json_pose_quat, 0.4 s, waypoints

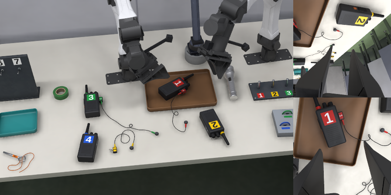R 213 -182 144, 6 41 -91, 93 31 20, 75. L 304 8 178, 34 -39 -85, 93 24 26, 34. Camera 1565 -390 1406, -70 7 -72, 15 99 -5
{"right": {"position": [0.213, -0.182, 0.144], "rotation": [0.097, -0.555, -0.804, -0.190], "gripper": 0.075}, "left": {"position": [0.304, 0.008, 0.178], "rotation": [0.267, 0.616, 0.740, -0.043], "gripper": 0.034}}

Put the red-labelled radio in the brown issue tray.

{"right": {"position": [0.211, -0.182, 0.152], "rotation": [0.082, -0.558, -0.803, -0.194]}}
